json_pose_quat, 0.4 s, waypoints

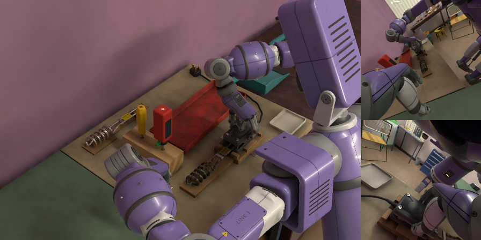R 420 -49 922, -1 0 -100, -98 -18 1, 55, tips 15 12 124, 24 81 125, 6 81 125, -10 42 56. L 330 361 982, 1 0 -100, -35 94 0, 56, tips 15 -11 125, 21 -82 125, 4 -82 125, -13 -83 121. Base. Camera -335 856 1926, 58 -50 -64, -64 -77 2
{"right": {"position": [0.420, -0.049, 0.922], "rotation": [0.002, 0.769, -0.639, -0.003], "gripper": 0.055, "thumb": [0.015, 0.012, 0.124], "index": [0.024, 0.081, 0.125], "middle": [0.006, 0.081, 0.125], "ring": [-0.010, 0.042, 0.056]}, "left": {"position": [0.330, 0.361, 0.982], "rotation": [0.002, -0.180, 0.984, -0.002], "gripper": 0.056, "thumb": [0.015, -0.011, 0.125], "index": [0.021, -0.082, 0.125], "middle": [0.004, -0.082, 0.125], "ring": [-0.013, -0.083, 0.121]}, "base": [0.000, 0.000, 0.000]}

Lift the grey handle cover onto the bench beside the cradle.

{"right": {"position": [0.416, -0.043, 0.934], "gripper": 0.040, "thumb": [0.016, 0.033, 0.121], "index": [0.023, 0.070, 0.124], "middle": [0.006, 0.069, 0.123]}, "left": {"position": [0.330, 0.361, 0.981], "gripper": 0.057, "thumb": [0.015, -0.010, 0.125], "middle": [0.004, -0.083, 0.125], "ring": [-0.012, -0.084, 0.121]}}
